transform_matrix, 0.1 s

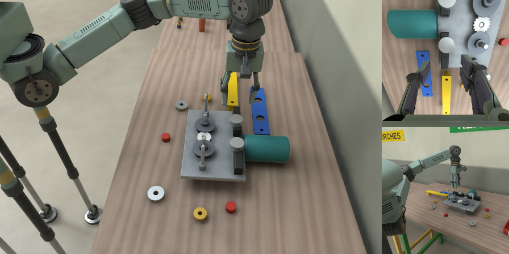R 781 -11 152, 0 -1 -100, -100 0 0, 58. Base. Camera 708 -646 670, -6 70 -71, 100 7 -1
matrix: -0.003 -1.000 -0.004 0.781 -1.000 0.003 -0.005 -0.011 0.005 0.004 -1.000 0.152; gripper: 0.058
base: 0.000 0.000 0.000

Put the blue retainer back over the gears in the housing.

matrix: -0.003 -1.000 0.002 0.810 -1.000 0.003 -0.001 0.031 0.001 -0.002 -1.000 0.136
